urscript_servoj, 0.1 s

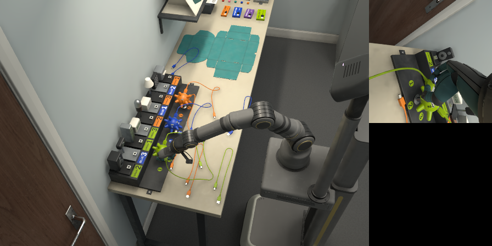R joints -31 37 -16 89 -8 14 0, 612 161 115, 16 -23 -96, 92 40 6, 5, tips 15 26 91, 16 50 91, 5 37 54. Torso joints 576. Base. Camera 180 1013 1491, 23 -60 -77, -96 -28 -7
servoj([-0.5450, 0.6371, -0.2797, 1.5502, -0.1415, 0.2512, 0.0077])
rq_move(238)
set_thumb([0.015, 0.026, 0.091])
set_index([0.016, 0.050, 0.091])
set_middle([0.005, 0.037, 0.054])
set_torso([0.576])
set_base([0.000, 0.000, 0.0000])

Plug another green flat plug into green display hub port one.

servoj([-0.4359, 0.7414, -0.1972, 1.3982, -0.1192, 0.2750, -0.0545])
rq_move(255)
set_thumb([0.016, 0.034, 0.088])
set_index([0.017, 0.043, 0.088])
set_middle([0.005, 0.037, 0.053])
set_base([0.000, 0.000, -0.0001])
